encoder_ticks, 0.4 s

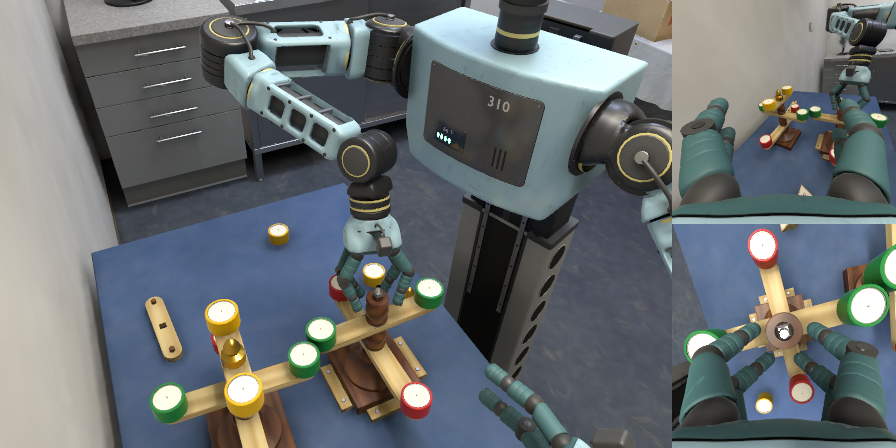R joints 99 31 -105 132 -107 62 -43, 338 11 184, 19 30 -94, 85 -52 1, 47, tips 19 -32 131, 19 32 131, -19 19 129, -19 -19 128. L joints 24 52 -4 82 136 -87 8, 498 278 331, 16 -99 -7, -98 -15 -13, 112, tips 19 66 131, 19 -66 131, -19 -66 131, -19 66 131. Torso joints 739. Base. Camera 760 390 808, -51 -57 -65, -74 68 -1
3177,2396,852,3547,834,2758,1563,47,19,-32,131,19,32,131,-19,19,129,-19,-19,128,2322,2638,2003,2977,3590,1064,2142,112,19,66,131,19,-66,131,-19,-66,131,-19,66,131,739,0,0,2048

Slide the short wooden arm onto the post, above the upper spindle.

3184,2411,856,3562,842,2762,1560,54,18,-35,131,19,35,131,-19,35,131,-19,-35,131,2321,2638,2003,2978,3590,1064,2142,112,19,66,131,19,-66,131,-19,-66,131,-19,66,131,739,0,0,2048
